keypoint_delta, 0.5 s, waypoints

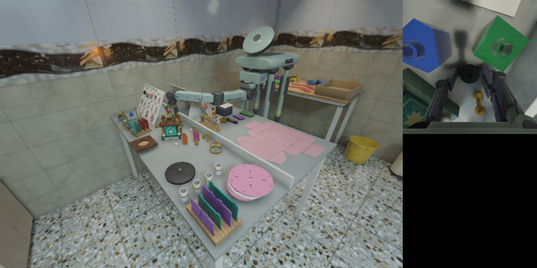R -251 640 1288, 0 100 0, 61 0 79, 50. Base. Camera 663, -2 51 86, 100 4 0

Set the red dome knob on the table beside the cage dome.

R503450499501500503495501496 B500500500
